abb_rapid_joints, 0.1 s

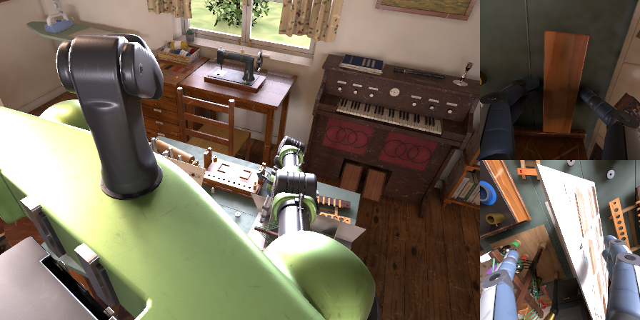R joints -28 67 9 18 -112 29, 604 86 247, 0 0 -100, 100 0 0, 126, tips 0 -75 146, 12 74 147, -12 74 147. L joints 67 5 77 36 -62 115, 299 604 29, 0 0 -100, 97 23 0, 63, tips 0 40 145, 12 -40 146, -12 -40 146. Torso joints 730. Base. Camera -132 -268 1133, 63 44 -64, 60 -80 3
T_ROB_R: MoveAbsJ [-27.7,67.0,8.9,18.5,-111.9,29.3], vmax, fine, tool0;
T_ROB_R: g_MoveTo 126.1;
T_ROB_R: Set_thumb [0.0,-74.8,145.6];
T_ROB_R: Set_index [11.5,73.6,146.7];
T_ROB_R: Set_middle [-11.5,73.6,146.7];
T_ROB_L: MoveAbsJ [67.2,5.3,77.3,35.9,-62.2,114.6], vmax, fine, tool0;
T_ROB_L: g_MoveTo 63.1;
T_ROB_L: Set_thumb [0.0,40.5,145.2];
T_ROB_L: Set_index [11.5,-39.7,146.4];
T_ROB_L: Set_middle [-11.5,-39.7,146.4];
Set_torso [730.2];
Set_base [0.0,0.0,0.0];

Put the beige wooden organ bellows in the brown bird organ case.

T_ROB_R: MoveAbsJ [-27.7,68.0,6.7,18.3,-110.9,28.9], vmax, fine, tool0;
T_ROB_L: MoveAbsJ [67.2,5.3,77.0,35.9,-62.0,114.5], vmax, fine, tool0;
T_ROB_L: Set_thumb [0.0,40.7,144.9];
T_ROB_L: Set_index [11.5,-39.3,146.3];
T_ROB_L: Set_middle [-11.5,-39.3,146.3];
